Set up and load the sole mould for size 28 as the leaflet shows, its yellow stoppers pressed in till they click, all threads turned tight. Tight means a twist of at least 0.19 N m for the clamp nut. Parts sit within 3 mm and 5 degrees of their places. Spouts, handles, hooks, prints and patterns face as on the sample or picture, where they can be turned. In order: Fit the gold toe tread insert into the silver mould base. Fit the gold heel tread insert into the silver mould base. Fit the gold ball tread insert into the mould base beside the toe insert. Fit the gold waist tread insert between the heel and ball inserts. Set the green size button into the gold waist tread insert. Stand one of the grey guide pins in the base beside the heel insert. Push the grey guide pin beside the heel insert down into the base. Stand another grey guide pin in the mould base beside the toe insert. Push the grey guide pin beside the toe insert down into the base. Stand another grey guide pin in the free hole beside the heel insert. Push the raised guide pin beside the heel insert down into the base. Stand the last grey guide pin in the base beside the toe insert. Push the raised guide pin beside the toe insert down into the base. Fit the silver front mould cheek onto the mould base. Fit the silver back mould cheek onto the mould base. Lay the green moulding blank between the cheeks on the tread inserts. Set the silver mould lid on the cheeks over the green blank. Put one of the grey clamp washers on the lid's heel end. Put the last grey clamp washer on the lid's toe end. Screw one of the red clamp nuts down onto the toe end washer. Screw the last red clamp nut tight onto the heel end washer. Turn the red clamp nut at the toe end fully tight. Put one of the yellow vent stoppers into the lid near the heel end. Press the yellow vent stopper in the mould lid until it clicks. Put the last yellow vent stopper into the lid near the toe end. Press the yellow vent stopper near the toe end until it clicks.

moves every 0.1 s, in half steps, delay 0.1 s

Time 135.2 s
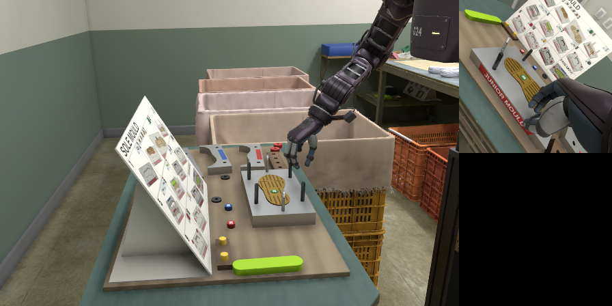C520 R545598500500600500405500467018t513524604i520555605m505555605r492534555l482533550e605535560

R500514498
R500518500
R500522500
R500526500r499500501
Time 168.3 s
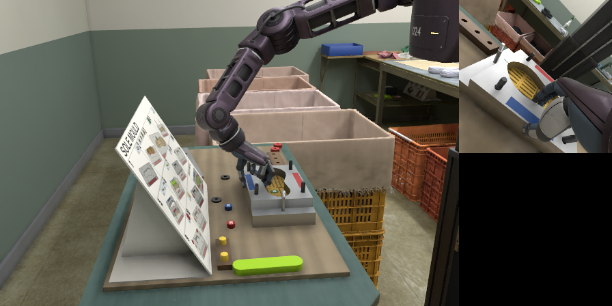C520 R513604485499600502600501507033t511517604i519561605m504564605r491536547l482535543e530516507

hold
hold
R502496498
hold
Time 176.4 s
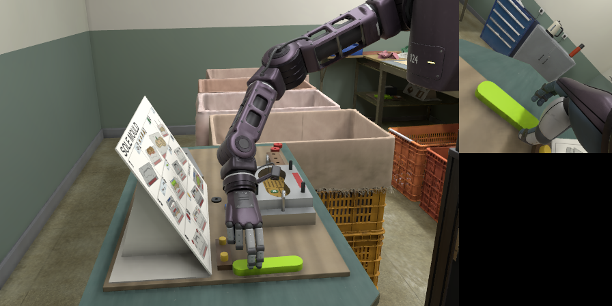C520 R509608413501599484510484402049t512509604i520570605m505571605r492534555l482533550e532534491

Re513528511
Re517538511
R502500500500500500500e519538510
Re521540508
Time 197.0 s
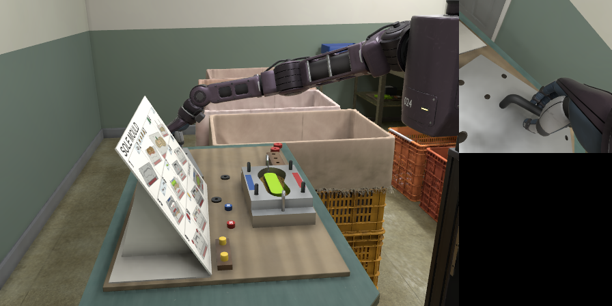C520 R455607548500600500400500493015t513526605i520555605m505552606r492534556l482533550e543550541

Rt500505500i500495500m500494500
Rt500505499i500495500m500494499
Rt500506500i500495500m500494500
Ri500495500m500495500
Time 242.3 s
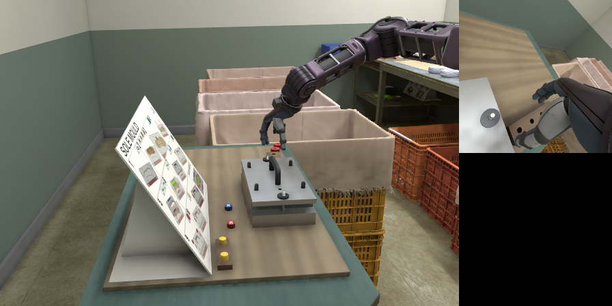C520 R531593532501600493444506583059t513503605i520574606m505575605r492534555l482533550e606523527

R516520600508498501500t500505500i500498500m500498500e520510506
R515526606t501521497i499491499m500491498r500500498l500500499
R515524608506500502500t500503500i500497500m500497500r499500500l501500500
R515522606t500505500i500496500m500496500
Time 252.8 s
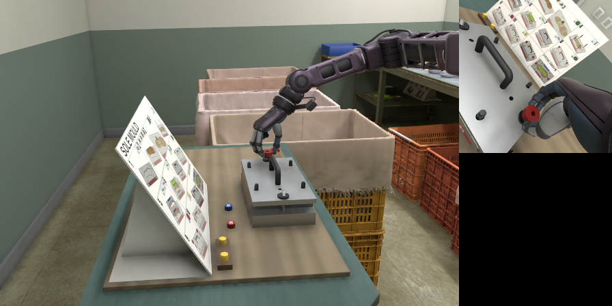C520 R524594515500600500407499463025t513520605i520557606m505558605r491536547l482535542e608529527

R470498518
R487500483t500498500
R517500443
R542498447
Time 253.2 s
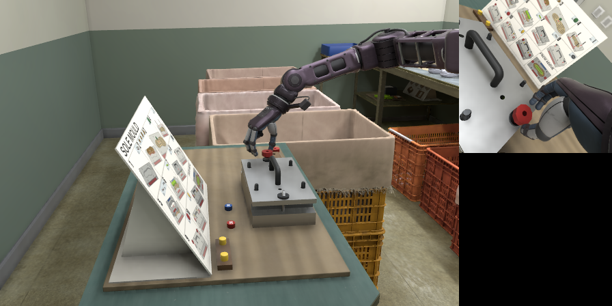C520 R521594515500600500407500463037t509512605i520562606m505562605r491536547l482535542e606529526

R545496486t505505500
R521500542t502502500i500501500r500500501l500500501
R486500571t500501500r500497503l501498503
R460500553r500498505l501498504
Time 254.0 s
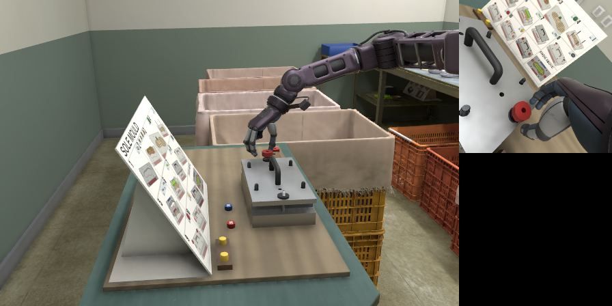C520 R521594515500600500407500463037t509513605i520563606m505562605r492534552l482533547e606529526

R545496484t505506500r500500502l500500501
R519498542t501502500r500500501l500500501
R486500571r500500501
R459500555m500498500r500500501
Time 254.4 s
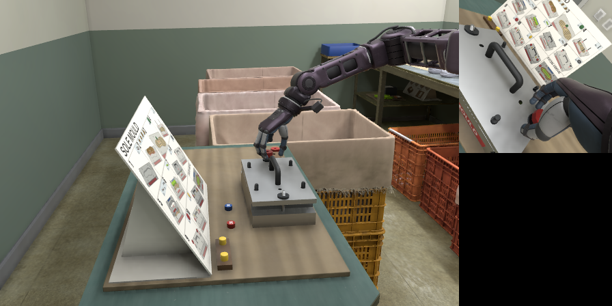C520 R527594514499600500407499463036t513516605i520563606m505567606r492534554l482533549e610529527

R457502511
R482500454
R516498425
R543498443e531486509
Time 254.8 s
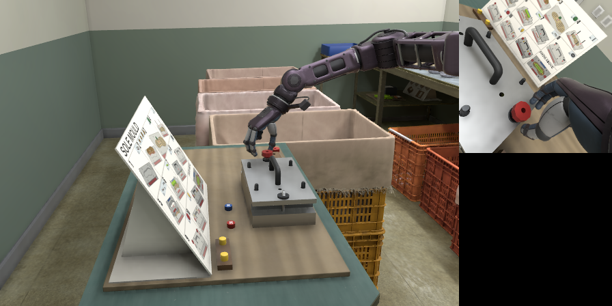C520 R521594515500600500407500463037t509513605i520563606m505563605r492534555l482533550e606529526

R545498484t505505500
R519500542t502502500
R486500571t500501500
R460500553
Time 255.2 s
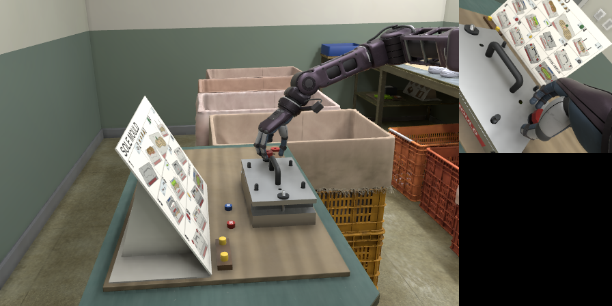C520 R527594514499600500407499463037t513516605i520563606m506567606r492534555l482533550e609528527

R457500511
R482498452
R516498425
R543496443e531486511
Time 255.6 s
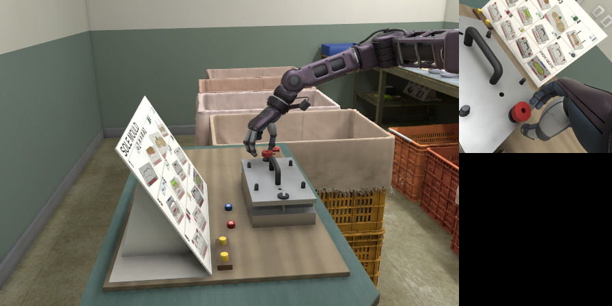C520 R521594515500600500407500463037t509513605i520563606m505563605r492534555l482533550e606529526

R545498486t505505500e539488511
R519498542
R486500571
R460500553
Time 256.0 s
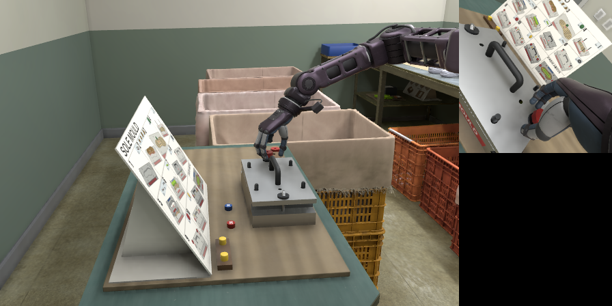C520 R527594514499600500407499463037t513516605i520563606m506567606r492534555l482533550e609528527

R457502511
R482498452
R516498425
R543498443
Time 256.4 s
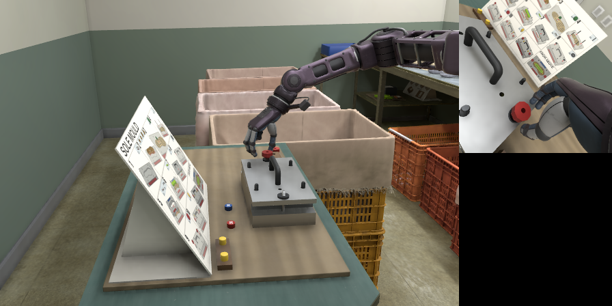C520 R521595515500600500407500463038t510513605i520563606m505563605r492534555l482533550e606528526

R545498486
R519500542
R488500569
R477500538
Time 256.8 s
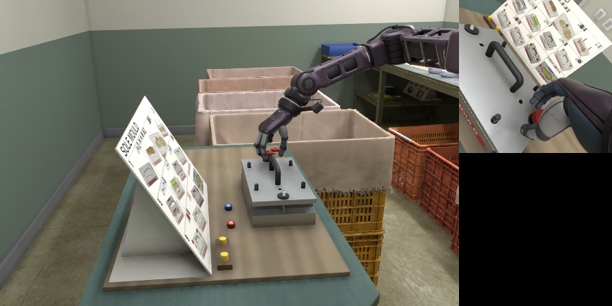C520 R527594514499600500407499463037t513516605i520563606m506567606r492534555l482533550e609528527

R485500491e482492497
R497498468i499497500
hold
hold
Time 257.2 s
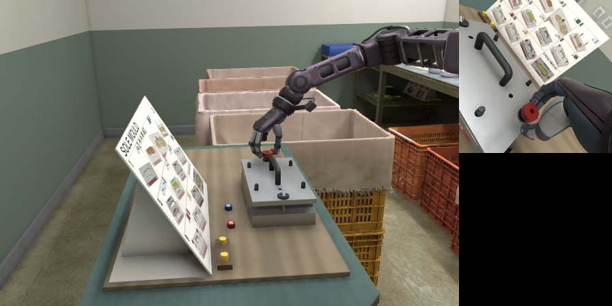C520 R524594514499600500407499463034t513516605i520563606m505563605r492534555l482533550e607527527

R500500500
hold
R492500505
R474498520
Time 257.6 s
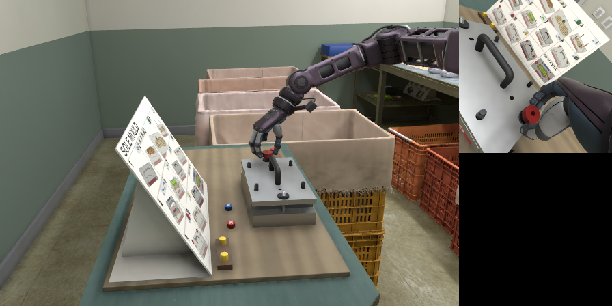C520 R524594515499600500407499463034t513516605i520562606m505563605r492534555l482533550e607527527

R475500506502500500500
R499500460
R531500440
R549498462t503503500
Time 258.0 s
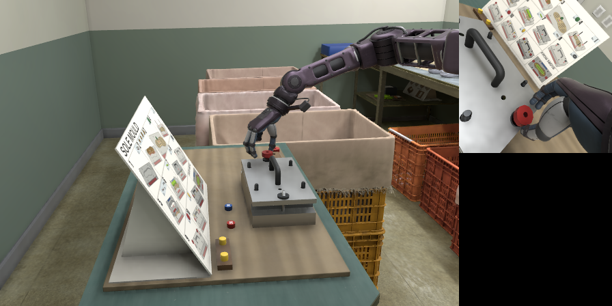C520 R522595513500600500407500463039t509511605i520562606m505563605r492534555l482533550e606527526

R535498513t503505500
R503500562t500501500
R470500566
R455500534
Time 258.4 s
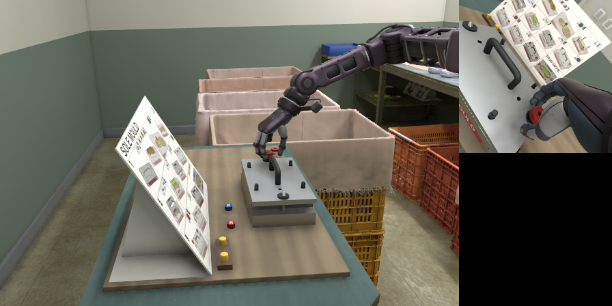C520 R526594516499600500407499463037t513516605i521566606m506565606r492534555l482533550e608528527

R467500481i500496499
R499498434i500499500e490482499
R532498430
R549496460i500501500
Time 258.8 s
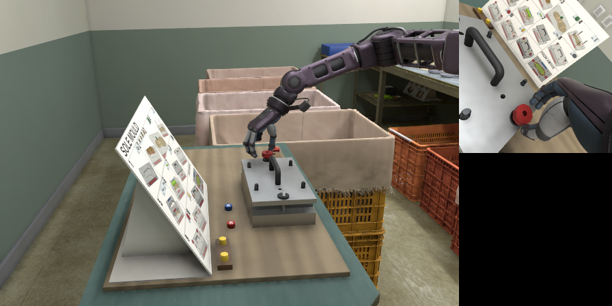C520 R523595511500600500407500463038t510512605i520562606m505563605r492534555l482533550e605526526

R535498515t503505500
R503500562t501502500
R470500566
R453502532
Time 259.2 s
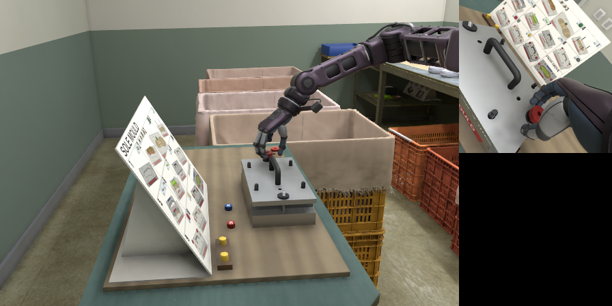C520 R526594517499600500407499463037t512516605i521566606m506565606r492534555l482533550e608527527

R467500481i499496500
R497498434
R532496430
R549498460e539486511
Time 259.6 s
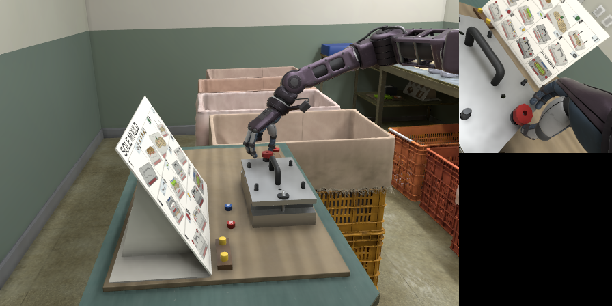C520 R522595513500600500407500463039t509511605i520563606m505563605r492534555l482533550e606526526

R535498513t504504500
R501500562t501501500
R470500566
R455502534
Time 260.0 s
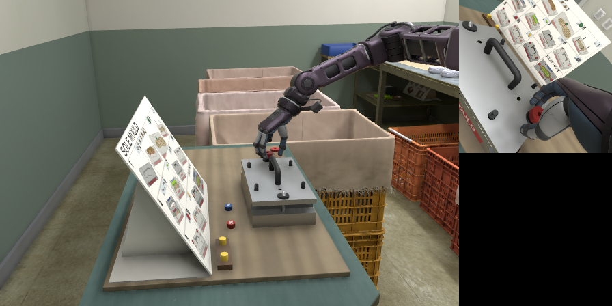C520 R526594516499600500407499463037t513516605i520566606m506565606r492534555l482533550e607527527

R467500481
R497498434
R530496430e521480508
R549498460
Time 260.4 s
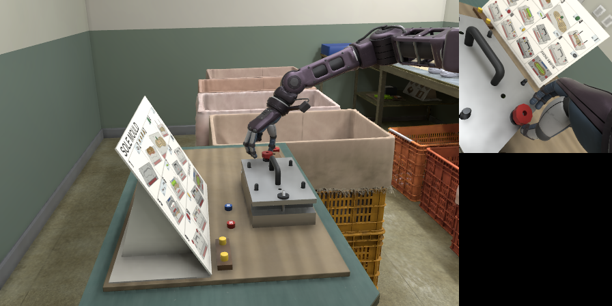C520 R522595513500600501407500463039t508511605i520563606m505563605r492534555l482533550e605526526

R535498513t503505500
R503500560t501501500
R470500566
R455502536
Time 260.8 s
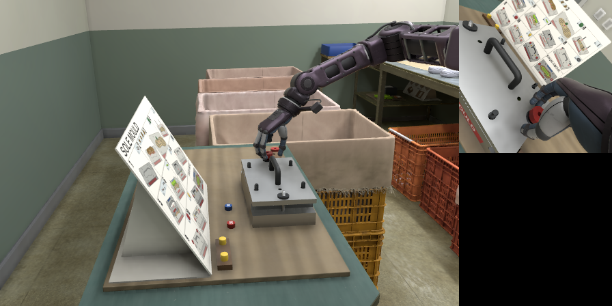C520 R526595516499600500407499463037t513516605i520566606m506565606r492534555l482533550e607526527

R467500481
R500498432e492484499
R530496428e519478508
R549498460
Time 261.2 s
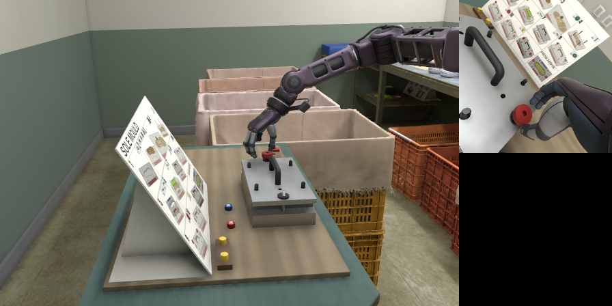C520 R522595513500600500407500463039t509511605i520563606m505563605r492534555l482533550e605525526

R535498515t503504500
R503500562t501502500
R470500566
R453502534
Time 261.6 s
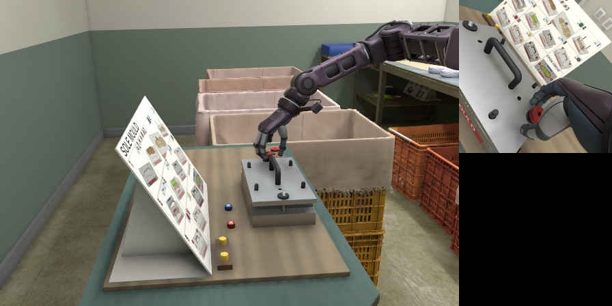C520 R526595516499600500407499463037t513516605i521566606m506565606r492534555l482533550e607526527

R467500481i499496499
R499498434
R521498438
R522496482i500501500
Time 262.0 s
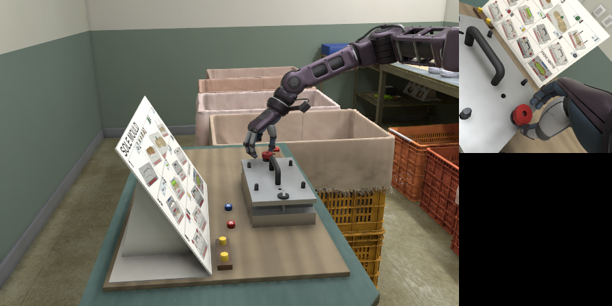C520 R522595513500600500407500463038t509511605i519562605m505563605r492534555l482533550e605525526

R510498521t503505499e512498505
R504500524t501502499e506496502
Rt500500499
Rt499499500
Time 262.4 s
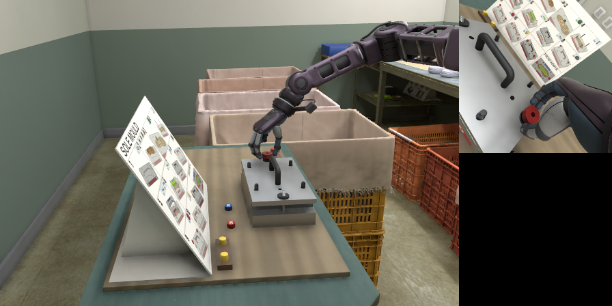C520 R524595515499600500407499463033t513517604i520563605m505563605r492534555l482533550e606525527

hold
R498498498
R485500511
R475500516500502498500
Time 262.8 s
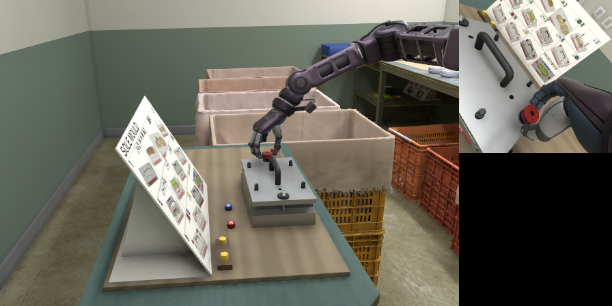C520 R524595515499600500407500463034t512516604i520563605m505563605r492534555l482533550e605525526

R490498481
R515498443
R525496462
R518496503t505506500
